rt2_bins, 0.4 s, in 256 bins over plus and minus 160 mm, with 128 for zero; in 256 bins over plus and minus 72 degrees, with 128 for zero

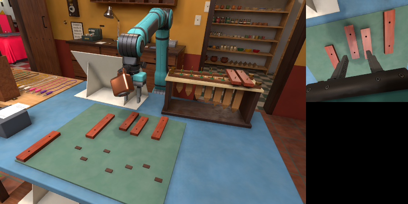R 704 -150 917, 0 1 -100, 26 97 1, 48. Base. Camera 1351 -55 1248, -88 -1 -47, -3 100 4

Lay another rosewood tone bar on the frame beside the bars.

0 145 64 92 128 128 127 144 128 128 128
